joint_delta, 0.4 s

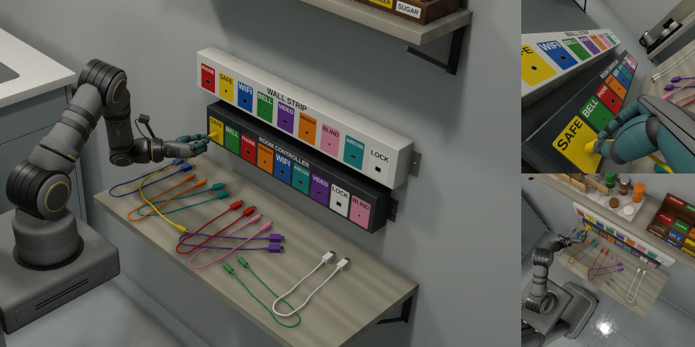R joints -12 48 17 112 59 -89 68, 564 60 139, 100 -1 2, 0 -100 -4, 0, tips 13 32 104, 14 45 105, 6 38 54. Torso joints 574. Base. Camera -531 -1205 1139, 60 58 -55, 71 -70 3

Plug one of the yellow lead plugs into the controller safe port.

R499495502510504495501516t500488500i498514500m499498510 B500500500
